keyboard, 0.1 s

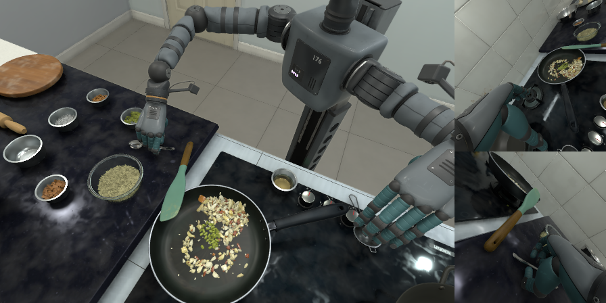R -188 624 467, -10 98 -20, -6 -20 -98, 10, tips 17 29 106, 18 65 108, 6 43 74, -10 41 65, -21 39 59. L 272 382 179, 0 100 0, 82 0 57, 96, tips 15 12 123, 21 -106 124, 4 -106 125, -13 -107 122, -28 -104 102. Camera 628, 2 80 59, 100 -3 0

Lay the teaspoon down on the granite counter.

R> r9
